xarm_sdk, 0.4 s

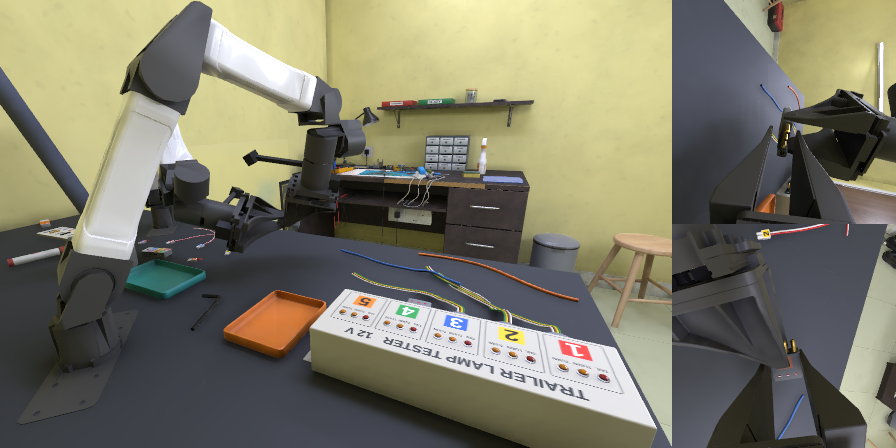R 366 -80 93, -9 33 -94, 33 90 28, 32. L 353 -75 89, 93 -21 -31, 22 -37 90, 25. Camera 254 -734 279, 31 91 -30, 95 -33 -2
right.set_servo_cartesian([366.3, -80.5, 92.9, 163.1, -11.3, 163.0])
right.set_gripper_position(363)
left.set_servo_cartesian([353.0, -75.3, 89.1, 108.9, -17.4, 71.4])
left.set_gripper_position(281)

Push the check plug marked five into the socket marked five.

right.set_gripper_position(250)
left.set_servo_cartesian([353.6, -75.6, 89.4, 108.8, -17.3, 71.4])
left.set_gripper_position(0)
